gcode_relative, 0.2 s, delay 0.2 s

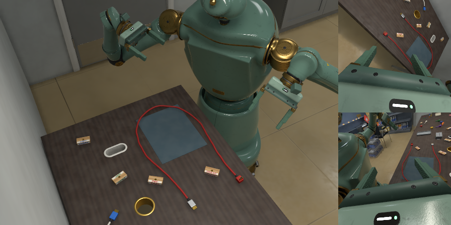R 395 -194 241, 10 95 -30, 99 -11 -2, 104. L 483 286 200, 59 -27 -76, -6 -96 29, 95. Camera 1307 419 1075, -58 -35 -74, -49 87 -2

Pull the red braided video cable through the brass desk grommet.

T1 G91 G1 X21.8 Y2.4 Z-14.3 A-2.2 B0.5 C-2.7 S88.0
T2 G91 G1 X31.2 Y-13.9 Z-5.6 A2.1 B-0.3 C7.0 S69.6
